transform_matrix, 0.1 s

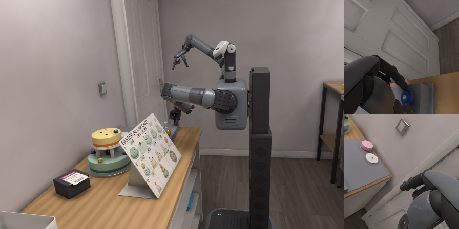R 462 -529 435, -1 0 -100, 90 43 -1, 71, tips 17 -13 122, 29 104 124, 6 43 75, -13 40 66. L 466 -275 56, 20 6 -98, -58 81 -7, 14, tips 17 -25 123, 25 -68 125, 6 -44 75, -13 -40 66. Base. Camera -22 1496 671, 26 -92 -29, -96 -25 -8
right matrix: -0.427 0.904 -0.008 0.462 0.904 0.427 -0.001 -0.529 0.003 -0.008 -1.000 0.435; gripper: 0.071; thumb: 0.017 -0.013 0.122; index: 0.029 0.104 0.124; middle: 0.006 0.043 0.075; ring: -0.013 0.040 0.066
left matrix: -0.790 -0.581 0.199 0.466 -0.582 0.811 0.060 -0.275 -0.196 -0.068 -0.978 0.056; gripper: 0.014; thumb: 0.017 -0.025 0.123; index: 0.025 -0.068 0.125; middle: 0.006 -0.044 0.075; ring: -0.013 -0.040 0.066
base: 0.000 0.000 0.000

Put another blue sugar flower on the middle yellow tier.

right matrix: -0.425 0.905 -0.008 0.462 0.905 0.425 0.001 -0.529 0.004 -0.007 -1.000 0.435; gripper: 0.070; thumb: 0.016 -0.013 0.122; index: 0.029 0.105 0.124
left matrix: -0.789 -0.581 0.199 0.466 -0.582 0.811 0.059 -0.275 -0.196 -0.069 -0.978 0.053; gripper: 0.007; thumb: 0.017 -0.027 0.123; index: 0.025 -0.065 0.125
